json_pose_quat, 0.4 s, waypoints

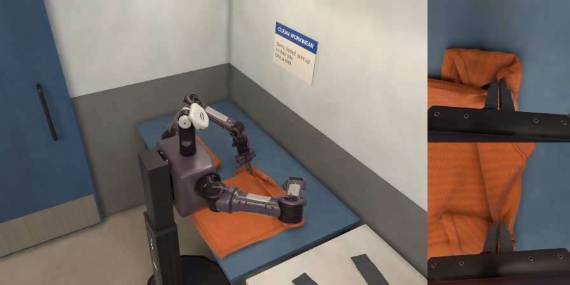R 522 -217 833, 25 17 -95, 97 -4 25, 3. L 520 197 833, 24 -17 -96, 97 5 24, 3. Base. Camera -442 -1198 2237, 37 72 -58, 88 -47 -1
{"right": {"position": [0.522, -0.217, 0.833], "rotation": [0.028, 0.704, 0.693, 0.150], "gripper": 0.003}, "left": {"position": [0.520, 0.197, 0.833], "rotation": [0.147, 0.690, 0.708, 0.025], "gripper": 0.003}, "base": [0.000, 0.000, 0.000]}

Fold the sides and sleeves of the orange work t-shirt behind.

{"right": {"position": [0.489, -0.217, 0.825], "rotation": [0.003, 0.705, 0.698, 0.125], "gripper": 0.001}, "left": {"position": [0.487, 0.198, 0.825], "rotation": [0.124, 0.695, 0.708, 0.001], "gripper": 0.004}}
